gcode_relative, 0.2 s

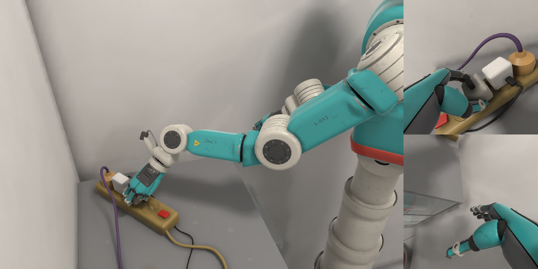R 249 49 75, 0 0 -100, 100 0 0, 63, tips 10 -8 81, 14 69 82, 3 70 83, -8 70 80, -19 69 68. L 445 323 49, 38 -5 -92, -11 -99 1, 31, tips 12 -10 82, 16 -51 83, 4 -51 83, -6 -28 37, -15 -28 34. Camera 26 738 633, 41 -69 -60, -87 -50 -2

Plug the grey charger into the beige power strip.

T2 G91 G1 X0.0 Y0.0 Z0.0 A0.0 B0.0 C0.0 S31.7
T2 M100 (thumb) -0.5 17.2 3.5
T2 M100 (index) 0.5 -9.8 1.6
T2 M100 (middle) 0.2 -9.2 2.0
